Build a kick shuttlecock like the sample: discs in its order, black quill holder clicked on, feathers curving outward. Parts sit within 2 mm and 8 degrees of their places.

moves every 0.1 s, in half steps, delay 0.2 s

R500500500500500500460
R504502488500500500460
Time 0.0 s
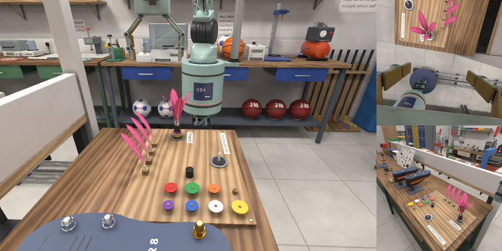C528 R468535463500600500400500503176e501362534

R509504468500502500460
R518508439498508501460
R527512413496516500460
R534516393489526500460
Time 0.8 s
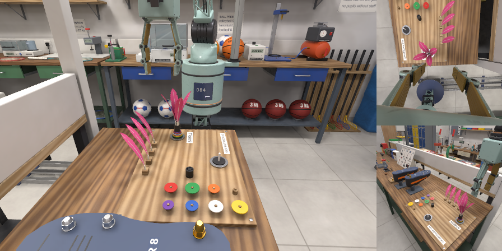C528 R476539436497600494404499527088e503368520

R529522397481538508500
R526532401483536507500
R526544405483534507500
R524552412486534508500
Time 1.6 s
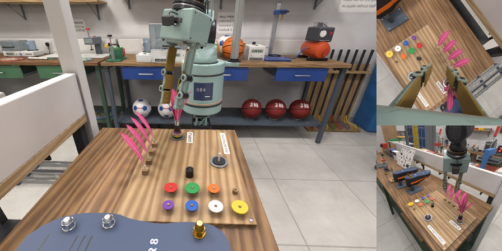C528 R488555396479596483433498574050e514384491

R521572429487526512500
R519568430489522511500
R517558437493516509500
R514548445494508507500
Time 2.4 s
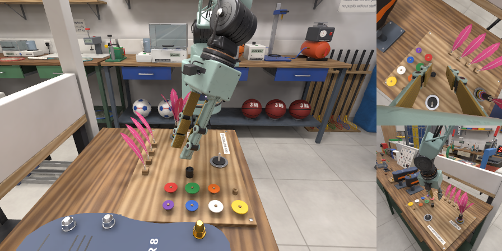C528 R495578371464592483456499590050e526412463

R500500500498498501500
hold
hold
hold
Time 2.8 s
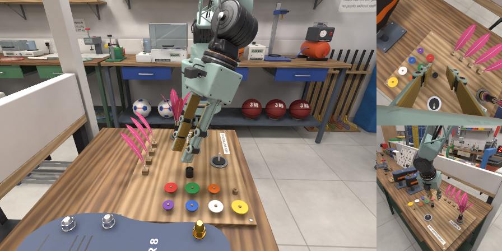C528 R496580369464591482455500589050e526413461

hold
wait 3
R501502493501496497496
R504504488503492492500
R506508478508486488500
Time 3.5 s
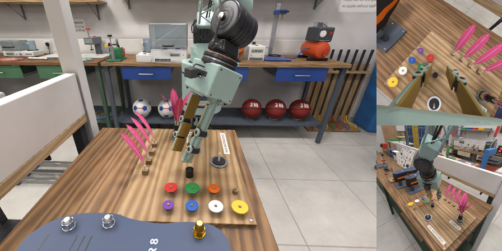C528 R496580369464591482455500589050e526413461

R508510473510482483500
R508512467511478480500
R508514467513474479500
R511520463514472477500
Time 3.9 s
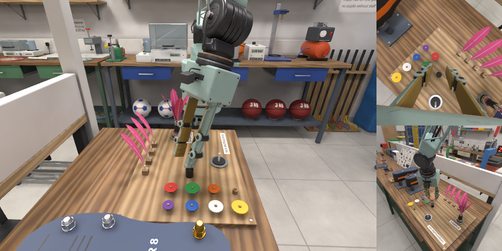C528 R497581365472595484447499585046e523415460

R512524461514474477500
R511528463515474479500
R512534465514474481500
R507538475512482487500
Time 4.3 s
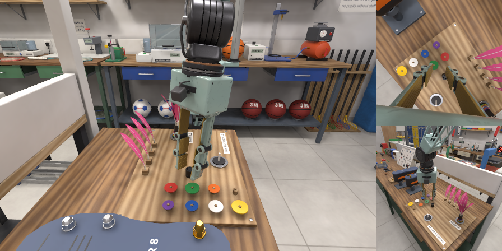C528 R499585357489599491432499573046e516424454

R505538485507490491500
R504528494
R499518498497498499500
R500508500
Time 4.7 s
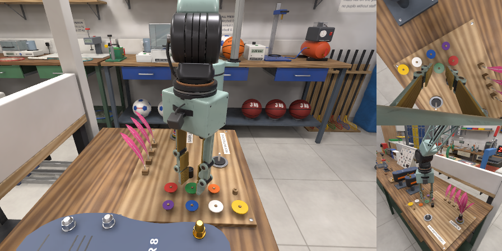C528 R501593351499600501422499563046e512438446

hold
hold
hold
hold
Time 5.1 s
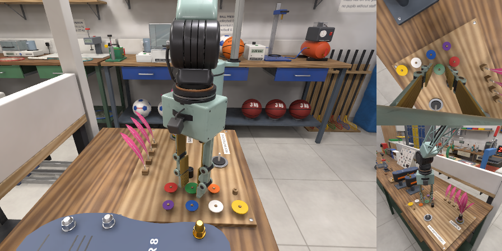C528 R501595351500600500422500562046e511439445

hold
hold
hold
hold
R500500500500500500483
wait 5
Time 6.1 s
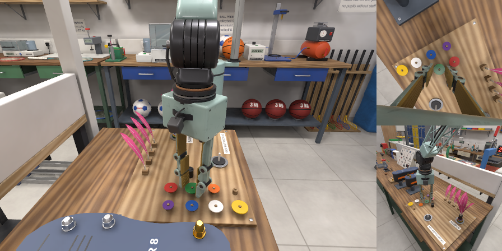C528 R501595351500600500422500562042e511439446

R501494502
R502478504
R507464512502500499500
R521460530
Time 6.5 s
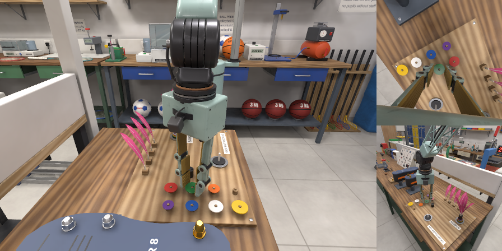C528 R502594351500600500422500562037e511439446

R538468551
R557474576
R567484589
R565494590
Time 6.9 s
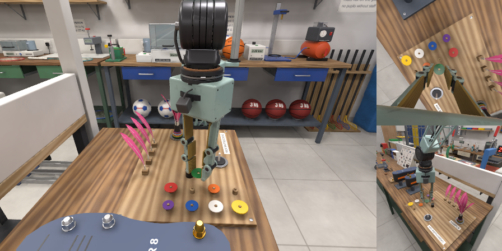C528 R507586359500600499422500562037e514430451

R556502579
R544510564506500498500
R532510547
R521510530
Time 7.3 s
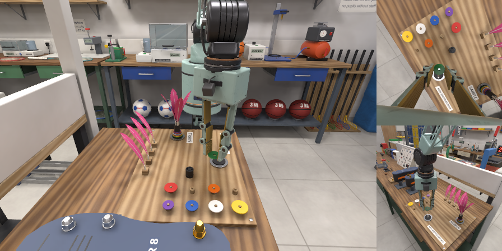C528 R520585377499600498422500562037e522416459

R513508516
R505506507
hold
hold
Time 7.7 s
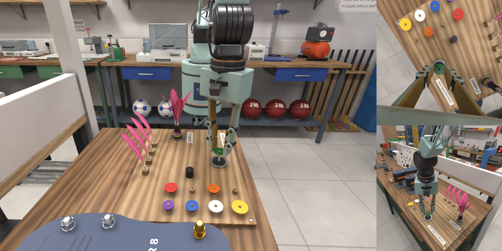C528 R524587383500600500422500562037e525413461

hold
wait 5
R500504500
R500510500
R499514498
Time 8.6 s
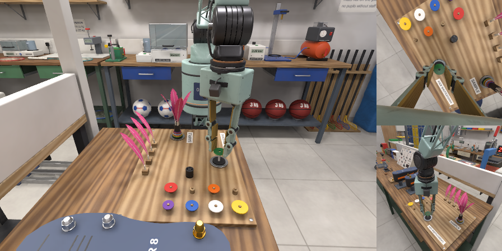C528 R524587383500600500422500562037e525414461

R499516498
R500524500
R500530500
R500528500
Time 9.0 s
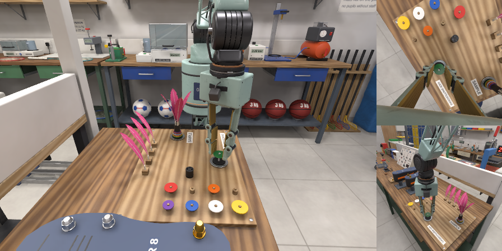C528 R524591383500600500422500562037e525415460

R500518500
hold
hold
hold
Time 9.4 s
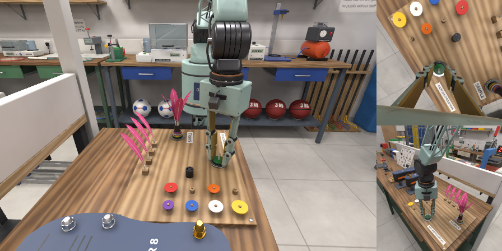C528 R524596383500600500422500562037e525419457

hold
R500500500500500500510
R500500500500500500507
hold
hold
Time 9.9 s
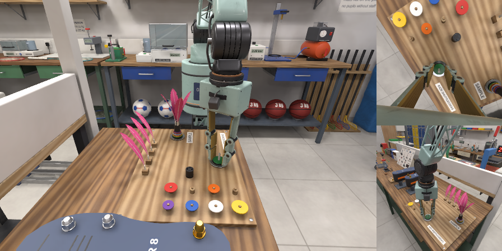C528 R524596383500600500422500562044e525419457

R500490500
R500472500
R500460496
R502458488
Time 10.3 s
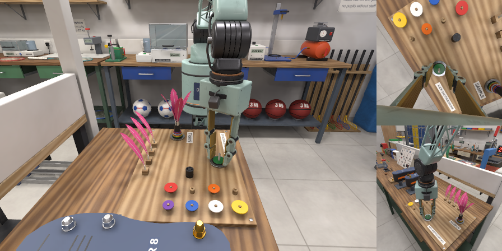C528 R524594383500600500422500562044e525418457

R504468468
R507478439500500500503
R510488407500500500503
R513498384500500500503
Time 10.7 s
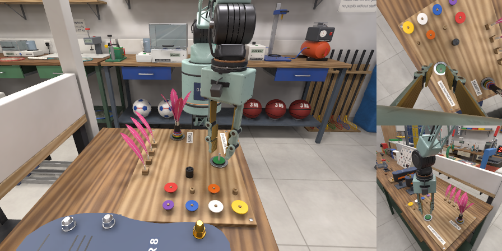C528 R525587380500600500422500562044e525415460

R514506377
R513514380
R512520393
R510526409
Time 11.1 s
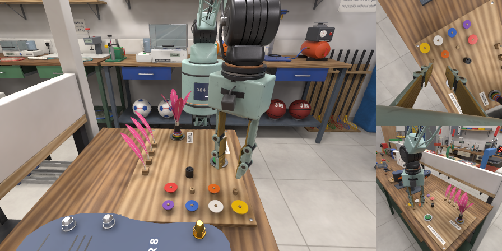C528 R528585355500600502422499562047e527429451

R506530430
R504534453
R503530475
R500524489
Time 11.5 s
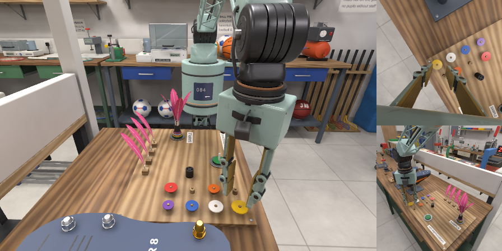C528 R529590339500600502422498562047e528448441

R499514498
R500506500
hold
hold
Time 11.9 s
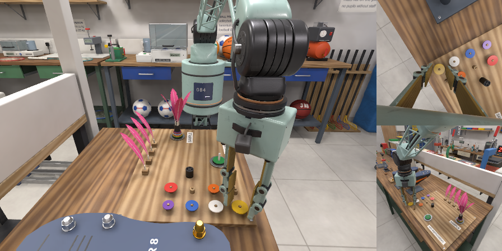C528 R530595336500600501422500562047e528453438

R500500500500500500481
hold
hold
hold
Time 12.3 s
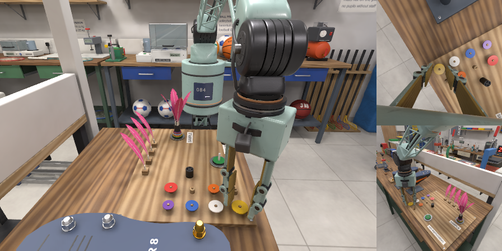C528 R530595336500600500422500562047e528452439

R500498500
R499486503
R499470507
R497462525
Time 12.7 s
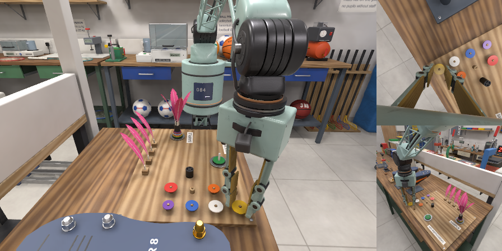C528 R530594336500600500422500562037e528452439

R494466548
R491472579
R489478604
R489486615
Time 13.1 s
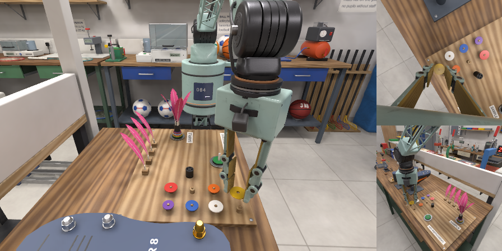C528 R529588341500600499422501562038e528443443

R489494615
R489500604
R492504590
R493508572
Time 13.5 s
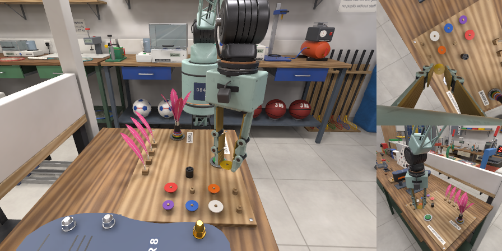C528 R526585367500600497422502562037e526422455

R495510556
R496510538
R498508522
R499504509
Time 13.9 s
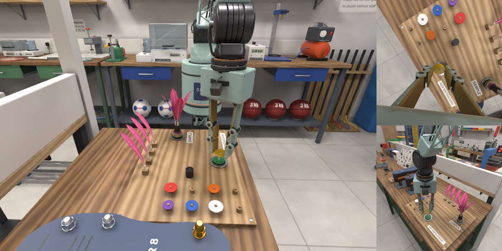C528 R524587381500600499422501562037e525414461

R501502502
hold
hold
R500506500
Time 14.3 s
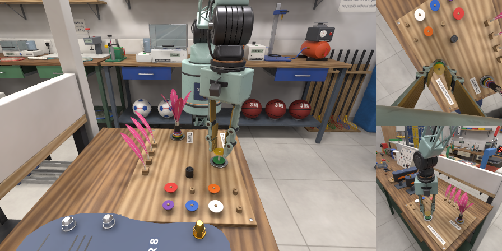C528 R524587383500600500422500562037e525414461

R500514500
R500524500
R500528500
R500528500
